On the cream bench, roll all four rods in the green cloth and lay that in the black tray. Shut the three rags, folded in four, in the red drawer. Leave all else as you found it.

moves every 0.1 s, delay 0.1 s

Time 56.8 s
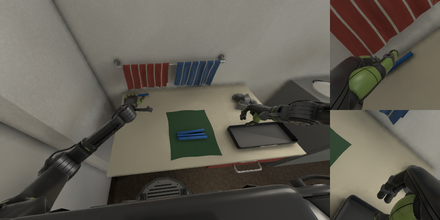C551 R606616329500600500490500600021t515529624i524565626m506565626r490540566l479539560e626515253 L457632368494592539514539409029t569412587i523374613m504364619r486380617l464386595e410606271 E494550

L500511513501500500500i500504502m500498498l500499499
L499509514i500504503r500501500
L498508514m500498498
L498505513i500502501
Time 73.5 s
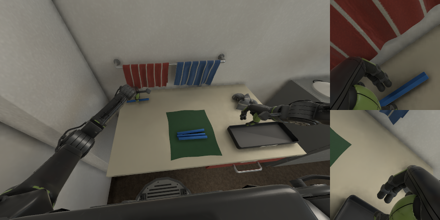C551 R606616329500600500490500600021t515529624i524565626m506565626r490540566l479539560e626515253 L455635387498599515515515402029t515475625i523431626m507432625r490460566l479461560e421595289 E494550

hold
L498504501499500499500
L497508503497500499500
L498509503497500499500
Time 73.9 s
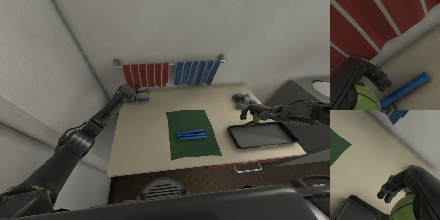C551 R606616329500600500490500600021t515529624i524565626m506565626r490540566l479539560e626515253 L454636388498599514515515402029t515475625i523431626m507432625r490460566l479461560e421595289 E494550

L499509502498500500500
L499505500499500500500
Lt500499500
hold
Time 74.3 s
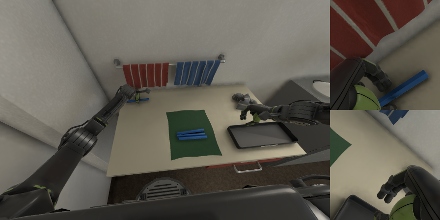C551 R606616329500600500490500600021t515529624i524565626m506565626r490540566l479539560e626515253 L454638389499599511515511402029t515475624i523431626m507432625r490460566l479461560e423594291 E494550

hold
Lt500495500i500506500m500505500
hold
Li500506500
Lt500494500i500506500m500505500
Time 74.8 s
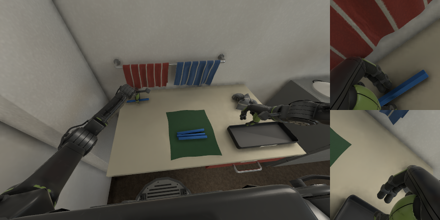C551 R606616329500600500490500600021t515529624i524565626m506565626r490540566l479539560e626515254 L454638389499599511515511402024t515474625i523435626m507435625r490460566l479461560e423594291 E494550

Li500506500m500505500
Lt500495500i500506500m500505500
Lt500494499i500507499m500505500
Lt500498499i500502499m500505500
